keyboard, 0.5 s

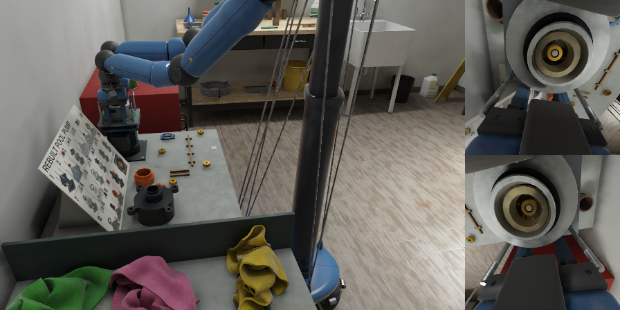R -450 551 1328, 1 100 1, -98 1 -17, 46. L -424 551 1187, 1 100 -1, 99 0 17, 46. Base. Camera 724, 1 50 86, 100 -1 0

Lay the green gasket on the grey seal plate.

R> a1 r1 w6 x1 L> d1 r1 s5 x1
